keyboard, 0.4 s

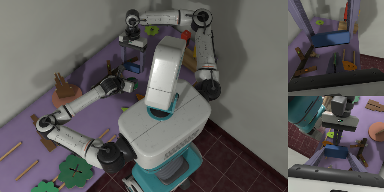R -34 1175 830, 0 94 -35, -88 17 44, 89. L -29 1261 800, 42 72 56, 88 -18 -43, 3. Base. Camera 1422, 1 87 49, 100 -2 0

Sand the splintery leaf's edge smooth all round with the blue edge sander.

R> a17 r12 s28 k2 e1 x10 L> x2
